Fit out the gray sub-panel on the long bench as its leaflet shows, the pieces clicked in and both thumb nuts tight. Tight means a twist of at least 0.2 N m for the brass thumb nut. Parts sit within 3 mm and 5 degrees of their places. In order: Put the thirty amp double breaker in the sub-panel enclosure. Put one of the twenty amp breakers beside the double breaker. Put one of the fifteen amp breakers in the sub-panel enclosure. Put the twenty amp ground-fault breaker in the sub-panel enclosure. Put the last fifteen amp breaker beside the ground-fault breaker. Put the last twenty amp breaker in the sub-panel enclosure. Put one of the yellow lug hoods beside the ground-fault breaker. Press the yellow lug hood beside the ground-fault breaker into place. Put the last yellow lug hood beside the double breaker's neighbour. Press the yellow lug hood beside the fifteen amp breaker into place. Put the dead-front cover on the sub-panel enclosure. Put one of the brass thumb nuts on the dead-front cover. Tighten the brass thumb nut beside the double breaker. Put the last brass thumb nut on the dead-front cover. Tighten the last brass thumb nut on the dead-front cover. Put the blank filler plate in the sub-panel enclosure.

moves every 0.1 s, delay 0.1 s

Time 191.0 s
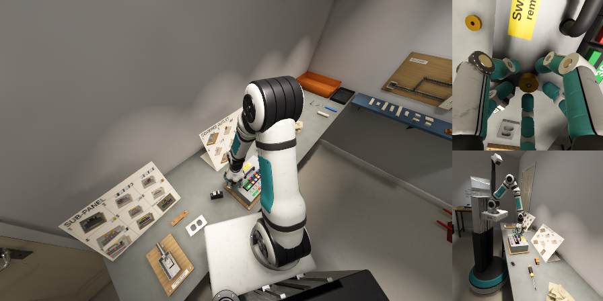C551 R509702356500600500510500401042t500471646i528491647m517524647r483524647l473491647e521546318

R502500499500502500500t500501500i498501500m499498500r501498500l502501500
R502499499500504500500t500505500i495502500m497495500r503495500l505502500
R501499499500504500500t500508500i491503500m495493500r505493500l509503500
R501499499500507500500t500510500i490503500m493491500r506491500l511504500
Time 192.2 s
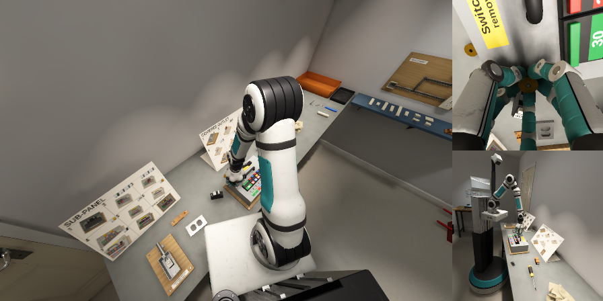C551 R509703356500600500463500407019t500483646i516492646m512514647r492516646l484496647e521546318

R501499500500540500500i475515480m479478479l529506479
R501499499500532501500t500518488i475517480m477479479r511471479l530503479
R501498499501514501500i477520480m474482479r506469480l529499480
Ri480523482m473484480r504468480l531496480
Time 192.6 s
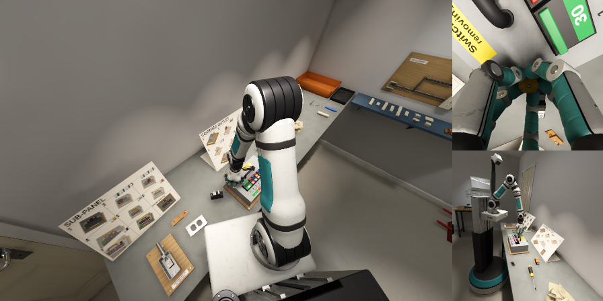C551 R509703356500600500431500428019t500484645i513488645m515510646r497518646l483500646e521546318

Ri481524482m472484480r503467480l532494480
R500498500500503500500
R500498500500521500500i481526481m471485480r503466479l532492479
R500498499500540500500
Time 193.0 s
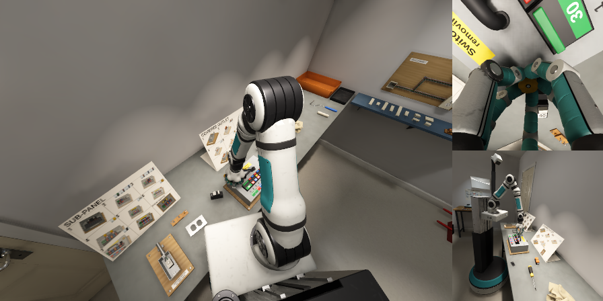C551 R509703356500600500427500432019t500483645i513488645m516510646r490515646l484499646e521546318

R500498499500534500500t501518489i480526481m469487480r509470480l532491480
R500498500500516500500i477521481m469488481r512472480l533493479
hold
Rt501519488i476518481m469488480r516476480
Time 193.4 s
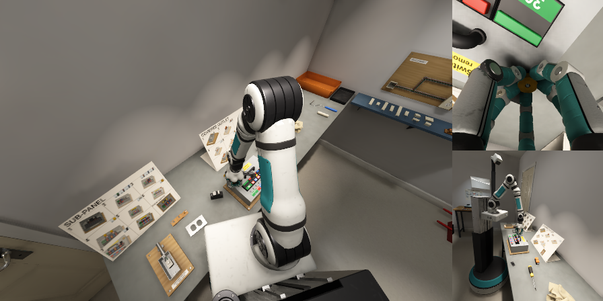C551 R509703356500600500407500463019t500483645i517496646m514511646r483506645l486491646e521546318

R498498501501502500500t500517489i473506481m480478480r526487483l519522483
R496498503501516500500i475498484m483476480r526500491
R496499504501532501500i477497485m484476480r523499491
R496499503501527501500m481479480l519521483
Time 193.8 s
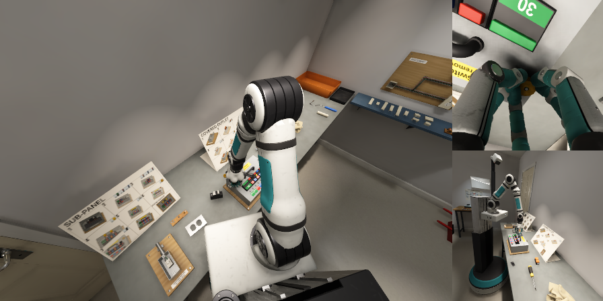C551 R509703356501600500402501478016t500486644i513501644m512510646r483494638l492486644e521546319

R497499503501512500500i476502483m479483481
Rm477486483r523496490l518519484
R496500504m476487483
Rt500512492i479503486m479488486r517494491l517516486
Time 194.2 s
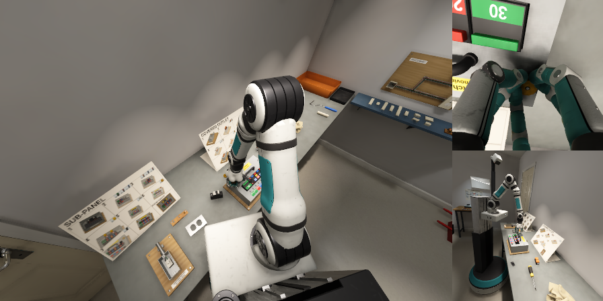C551 R510702355501600500400501496015t500487644i513499645m514507645r483495638l493487643e521546318

R496500504500499501500t500505497i491501495m492494495r508499497l507507495
R496500504500497501500t500499500i501500500m501500500r500500501l499500500
R496500504500496500500r500501501
R497500503500496500500m499501500r499502501
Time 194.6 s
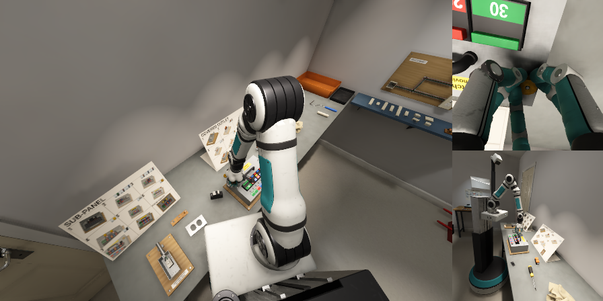C551 R509702356500600500400500493019t500483645i517498646m517507645r483495638l490483645e521546318

R498500502t500501499i499500499m498502500l501503499
Rt500500499i501500499m499503500r499503501l499503499
Rt500496499i506498499m500509500r497510503l494502500
R499500501501499500500t500491500i512496499m503513500r494519505l489500500
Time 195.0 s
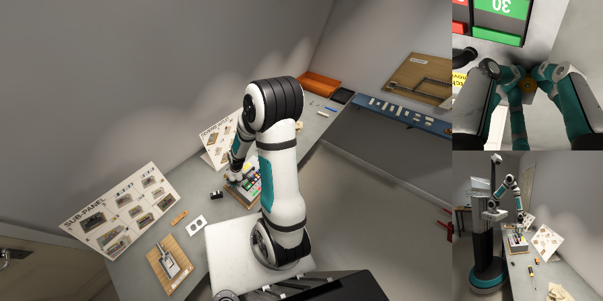C551 R509702356500600500400500492023t500480645i519496646m517510645r481498639l486484645e521546318

Rt500489501i512494500m501516500r496526506l488504501
Ri508496501m500510501r500518505l490505502
Rt500497501i502498501m499504501r504510503l494505501
Ri499500501m499500501r504503502l497503501
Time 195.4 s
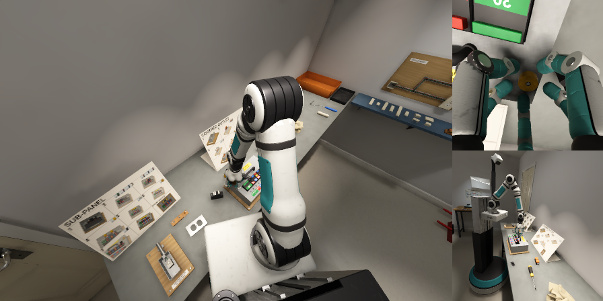C551 R509702356500600501400501491044t500470646i530491646m518524646r479522646l474489646e521546318

R502499499r503501501
R502499498
R502499498i499500500
hold
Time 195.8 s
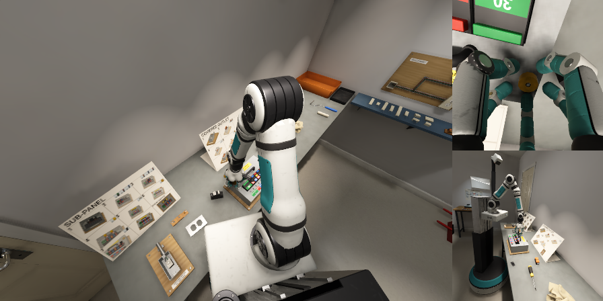C551 R509702356500600501400500491042t500471646i529491646m517524647r482523647l473491647e521546318

hold
R501499499500502500500m500499500r502499500l501501500
R501499499500503500500t500504500i496501500m498496500r504496500l505502500
R502499499500504500500t500507500i493502500m495494500r505494500l508503500
R502499498500504500500t500510500i490503500m494492500r506492500l510503500
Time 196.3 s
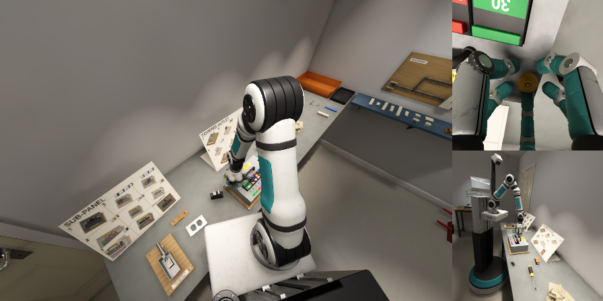C551 R509702356501600501400501495035t500474646i525492646m515521647r485520647l476492647e521546318

R501499498500504501500t500511500i489503500m493491500r507491499l511504499
R501499499500506501500i490503500m497495500r504495499l506502499
R502499499500517500500t500499500i495501500m499499499r500500499l501501499
R501499499500529500500t500503498i496501497m495494496r504493496l507502496
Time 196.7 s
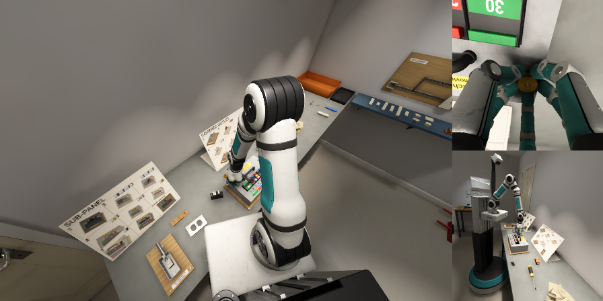C551 R509702356500600500400500503023t500482647i517494648m512516648r489516648l482494648e522545318

R501500499500535500500t500508495i490504493m490488492r508486492l515503492
R501500500500535500500t500513493i484507489m487484489r512482489l521505488
R501499499500530500500t500513493i483509489m487485489r510482489
R501499499500523500500i484512489m485487489r507481489l520502489
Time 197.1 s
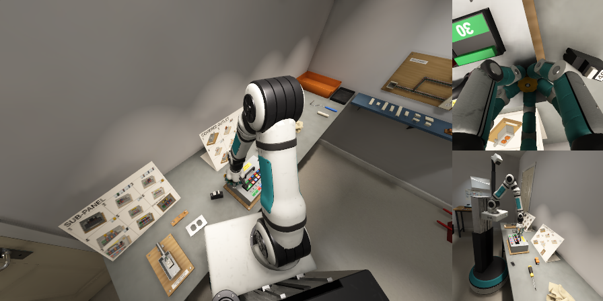C551 R509702356501600500416500554020t500482646i515490646m514512646r494518646l482498646e521546318

R501499499500513500500i486514489m484489489r504479489l520500489
Ri487514490m483490490l521497490
Ri487514490m482491490r502478489l522496489
hold
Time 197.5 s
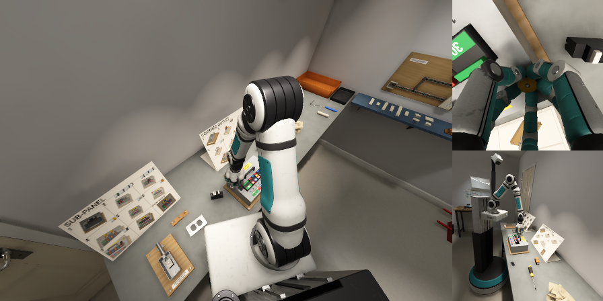C551 R509702356501600500422500563020t500483646i515491646m514510646r494517646l482499647e521546318

R502498499500502501500i487514490m482492490r502477489l522495488
R502498499500512501500m481492490l523494488
R502499499500520500500
R501499499500516500500i488514491m480493490l523494489
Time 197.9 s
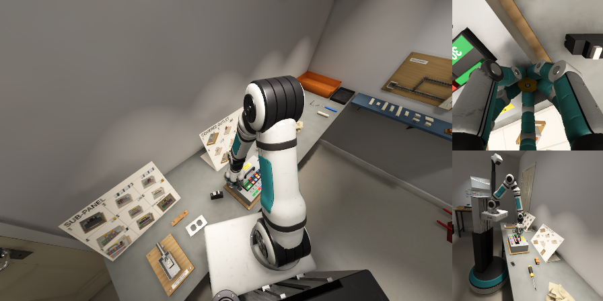C551 R509702356500600500434500575020t500483646i515491646m515510646r490516647l482498647e522546318

Ri488515491m478494490l523493489
Rr506478488l522498489
Rl519505488
R502499501500503500500t501511494i490513492m478493489r507477487l514512490
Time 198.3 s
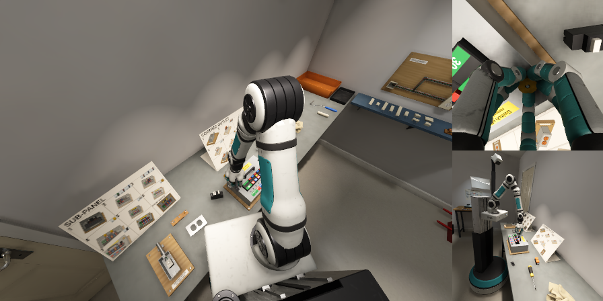C551 R509702355500600500436500577020t500484646i514493645m514511646r490517648l488487646e521546318

R502499501500512500500
R502499501501520500500t501510494i490511493r507476486l514513490
R502499502501516500500
R502499502500508500500t501509495m477494489r505473486l515513489
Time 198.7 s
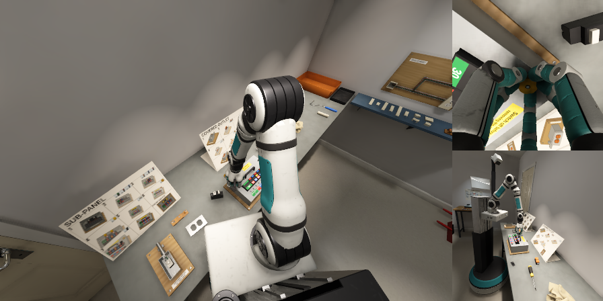C551 R509702355500600501451500587020t500485645i515496645m514510646r491519648l486490646e522545318

Rt501509495i490507494l516513489
Rt502509495l516514489
R502499502500502500500t502509495l515515489
R502499501500511500500t502509495m480491489l515516489
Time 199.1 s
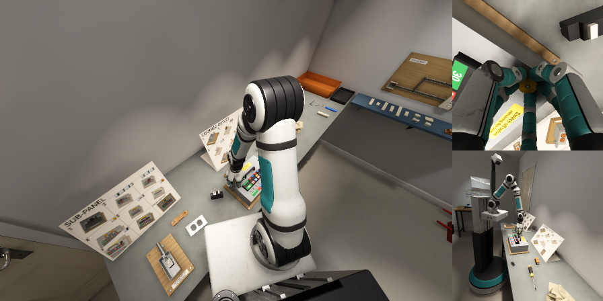C551 R509702355501600500454500589020t500484645i515495646m511514647r491518648l485491647e522546318

R502499501500520500500t502509495i490507494m481489489l515517489
R502499501501516501500t502509495m481489488r509476485
Rt502508496m479489488
Rt502507496i489508493r517483486l516512488
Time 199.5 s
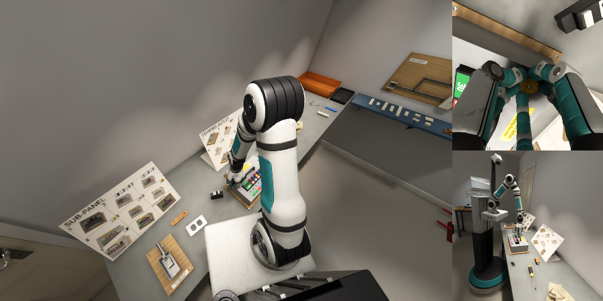C551 R509702355500600500471499596020t500485645i515494646m514514647r483510646l484495646e522545318

Rt502507496i489507493r519485486l516512489
R501499502500503500500t502507496m477489487r519486487
R501499502500512500500t502506497r519486487l515512489
R501499502500520500500t501506497r520487487
